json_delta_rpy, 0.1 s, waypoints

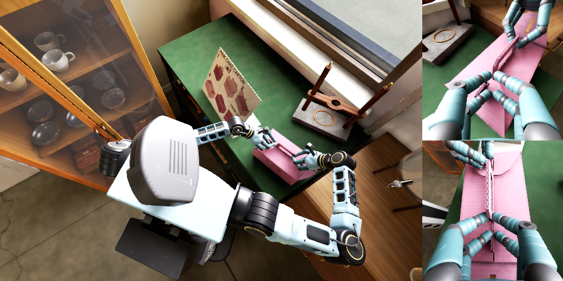R 415 -367 125, 16 56 -82, 91 -41 -10, 1, tips 19 -12 129, 19 5 128, -19 10 127, -19 -8 130. L 454 -231 134, 15 -77 -61, -98 -20 0, 2, tips 19 9 131, 19 -9 131, -19 -9 131, -19 9 130. Base. Camera -10 -177 1065, 37 22 -90, 36 -93 -8

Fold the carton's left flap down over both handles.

{"right": {"position": {"x": -0.2, "y": -0.5, "z": -0.8}, "rotation": {"roll": 0.1, "pitch": -0.3, "yaw": 0.1}, "grip": 0.02, "thumb": {"thumb_x": 0.0, "thumb_y": -1.0, "thumb_z": 0.0}, "index": {"index_x": 0.0, "index_y": 1.1, "index_z": 0.1}, "middle": {"middle_x": 0.0, "middle_y": 1.1, "middle_z": 1.0}, "ring": {"ring_x": 0.0, "ring_y": -1.0, "ring_z": 0.1}}, "left": {"position": {"x": 0.3, "y": -1.0, "z": -2.3}, "rotation": {"roll": 0.1, "pitch": 0.0, "yaw": -0.3}, "thumb": {"thumb_x": 0.0, "thumb_y": 0.1, "thumb_z": -0.1}, "index": {"index_x": 0.0, "index_y": 0.1, "index_z": -0.3}, "middle": {"middle_x": 0.0, "middle_y": -1.4, "middle_z": 0.8}, "ring": {"ring_x": 0.0, "ring_y": 4.4, "ring_z": 2.0}}, "base": {"forward": -0.2, "left": -0.1, "turn_left": 0.0}}
